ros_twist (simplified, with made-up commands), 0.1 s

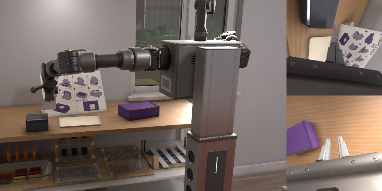R 551 -161 190, 42 17 -89, 4 -99 -17, 20. L 466 701 185, 71 -2 -71, 70 -4 71, 0. Base. Camera -1328 832 647, 90 -35 -24, -36 -93 3

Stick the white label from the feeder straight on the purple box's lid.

right_twist: {linear: {x: 0.000, y: 0.000, z: 0.000}, angular: {x: 0.00, y: 0.00, z: 0.00}}
right_gripper: {position: 0.020}
left_twist: {linear: {x: 0.052, y: -0.275, z: 0.002}, angular: {x: 0.02, y: 0.04, z: 0.08}}
left_gripper: {position: 0.000}
cmd_vel: {linear: {x: 0.000, y: 0.000}, angular: {z: 0.00}}
